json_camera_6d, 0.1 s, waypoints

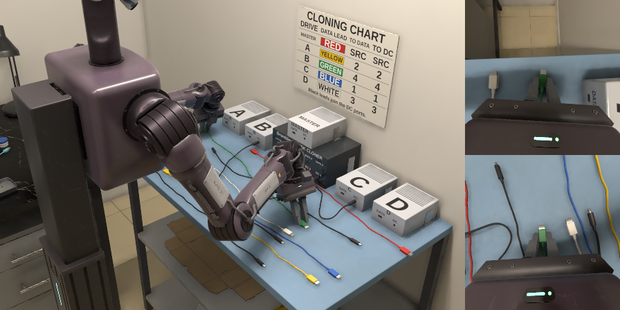R 207 193 1574, 21 97 15, -88 25 -41, 15. L -110 -106 2078, -19 59 79, 87 -26 41, 15. Base. Camera 995, -1 -86 -52
{"right": {"position": [0.207, 0.193, 1.574], "rotation": [0.434, 0.043, -0.900, -0.876, 0.255, -0.410], "gripper": 0.015}, "left": {"position": [-0.110, -0.106, 2.078], "rotation": [-0.450, -0.765, 0.461, 0.871, -0.264, 0.414], "gripper": 0.015}, "base": [0.000, 0.000, 0.000]}

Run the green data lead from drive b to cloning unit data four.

{"right": {"position": [0.206, 0.188, 1.573], "rotation": [0.429, 0.042, -0.902, -0.875, 0.269, -0.403], "gripper": 0.000}, "left": {"position": [-0.109, -0.109, 2.074], "rotation": [-0.449, -0.762, 0.466, 0.871, -0.259, 0.417], "gripper": 0.000}, "base": [0.000, 0.000, 0.000]}
